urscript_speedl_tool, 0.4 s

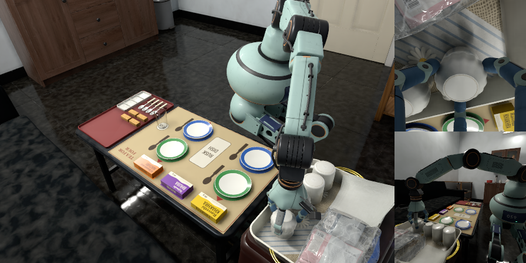R 185 717 498, 0 100 -1, -100 0 2, 64, tips 0 -39 147, 35 20 147, -36 20 147. Base. Camera 1240, -5 62 79, 100 8 0

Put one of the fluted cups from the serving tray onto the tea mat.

speedl(in_tool([0.000, 0.000, -0.029, 0.00, 0.00, 0.00]), a=5)
rq_move(170)
set_thumb([0.000, 0.030, -0.013])
set_index([-0.039, -0.024, -0.020])
set_middle([0.039, -0.023, -0.020])
set_base([0.000, 0.000, 0.000])
